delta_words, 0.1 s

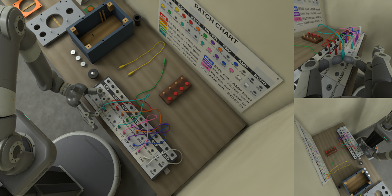R -221 1096 319, 88 27 -40, -42 1 -91, 3, tips 0 -15 158, 30 100 175, 0 11 162, -30 92 177. Base. Camera 1184, -2 95 32, 100 2 0

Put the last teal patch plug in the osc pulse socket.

R left 7 up 16 away 7 tipaway 1 tipleft 5 close 3t500509494i500507496m500486491r500502499 B500500500
